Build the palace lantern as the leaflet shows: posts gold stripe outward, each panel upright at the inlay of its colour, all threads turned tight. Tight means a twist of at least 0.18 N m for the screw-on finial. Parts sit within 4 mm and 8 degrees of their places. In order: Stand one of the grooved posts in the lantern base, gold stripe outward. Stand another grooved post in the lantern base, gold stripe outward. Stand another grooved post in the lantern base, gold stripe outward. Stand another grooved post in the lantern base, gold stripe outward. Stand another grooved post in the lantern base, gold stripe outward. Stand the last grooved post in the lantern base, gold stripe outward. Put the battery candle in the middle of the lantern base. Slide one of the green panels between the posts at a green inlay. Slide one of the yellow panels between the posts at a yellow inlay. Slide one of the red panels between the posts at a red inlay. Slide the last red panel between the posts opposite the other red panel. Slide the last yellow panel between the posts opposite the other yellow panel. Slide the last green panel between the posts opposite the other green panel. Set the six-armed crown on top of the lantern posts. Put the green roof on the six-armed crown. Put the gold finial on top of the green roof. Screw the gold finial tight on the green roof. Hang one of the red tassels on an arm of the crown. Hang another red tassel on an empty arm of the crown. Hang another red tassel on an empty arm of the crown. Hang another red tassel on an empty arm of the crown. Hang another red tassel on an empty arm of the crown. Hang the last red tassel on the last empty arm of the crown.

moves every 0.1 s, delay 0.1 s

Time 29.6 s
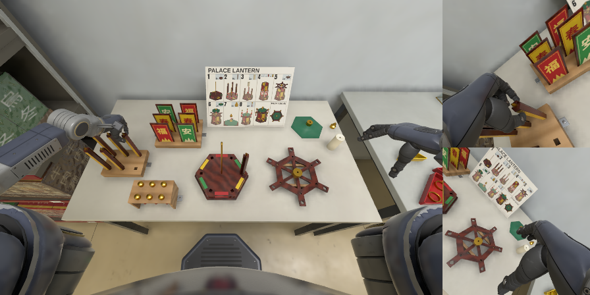C557 R607602308499600501476499597096t515488623i521606624m504606625r487607622l472604602e602609237 L403639355500600500498500400010t515471624i515436625m507456574r490460566l479461560e374571257 E500557

Lt500496500i501505500
Lt500497499i500504499
Lt501490497i502509497m500500498r500500498l500500498
Lt502484494i503515494m500500497r500500497l501500497
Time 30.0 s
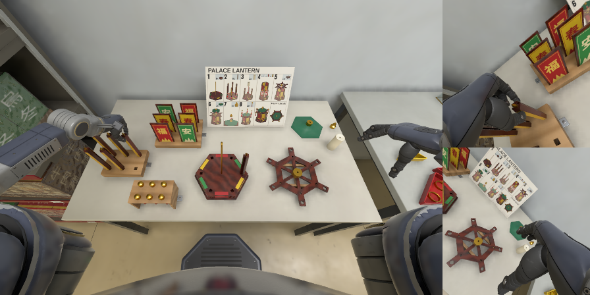C557 R607602308499600501476499597096t515488623i521606624m504606625r487607622l472604602e602609237 L403639355500600500498500400008t515470625i515438626m507456574r490460566l479461560e374571257 E500557

L500493499t502483494i503515494m500500497
L500482499t501483495i502516494m500500497r500500497l501499497
L505474497500499500500m500500497r500500497
L513473493m500500497l500500498
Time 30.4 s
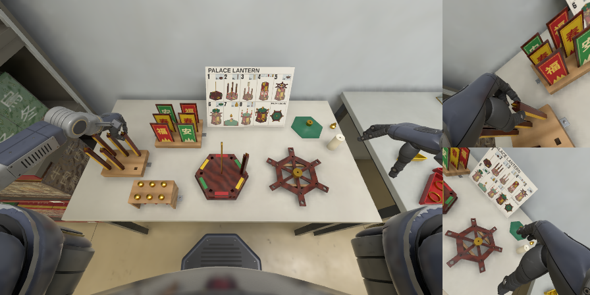C557 R607602308499600501476499597096t515488623i521606624m504606625r487607622l472604602e602609237 L404633354500600500498500400006t515469624i515439625m507456569r490460561l479460556e373568256 E500557

L525477489500497500500t502483495m500500497r500500497l500500498e498488501
L539486484500494500500e500495506
L547493481500492500500m500500497r500499497l500499498e503505512
L548497480500492500500e505510517
